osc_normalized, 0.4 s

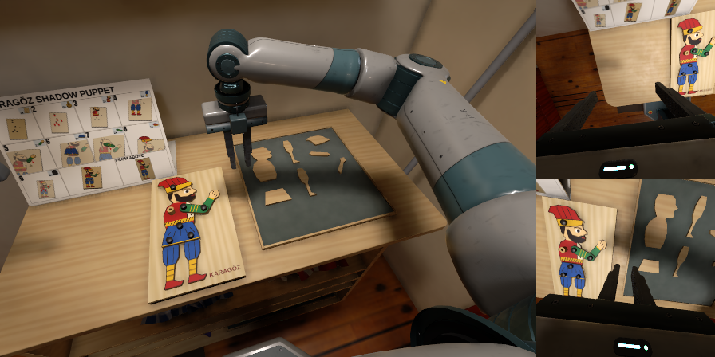R 576 -76 162, 0 1 -100, 0 -100 -1, 26. L 529 409 296, 0 0 -100, 0 -100 0, 128. Base. Head -16 49. Camera 131 -20 604, 63 -18 -75, -28 -96 0

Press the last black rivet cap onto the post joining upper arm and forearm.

[0.020, -0.114, 0.015, 0.000, 0.000, 0.000, 0.60, 0.000, 0.000, 0.000, 0.000, 0.000, 0.000, -1.00, 0.000, 0.000, 0.000, 0.000, 0.000]
